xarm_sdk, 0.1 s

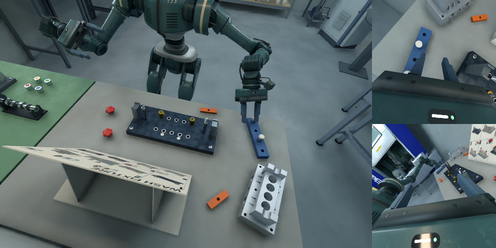R 483 -103 270, -2 100 -7, 90 -1 -43, 110. L 448 553 106, 52 32 -79, 52 -85 0, 42. Base. Camera 968 458 618, -59 -19 -78, -38 92 6
right.set_servo_cartesian([482.5, -102.9, 269.6, -99.1, -63.9, 9.3])
right.set_gripper_position(850)
left.set_servo_cartesian([448.2, 553.1, 106.4, 179.9, -37.5, 31.7])
left.set_gripper_position(322)
base.move(0.0, 0.0, 0.0)

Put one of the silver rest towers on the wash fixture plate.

right.set_servo_cartesian([482.6, -102.8, 269.3, -99.1, -63.9, 9.3])
left.set_servo_cartesian([442.0, 588.7, 89.3, 180.0, -37.7, 36.0])
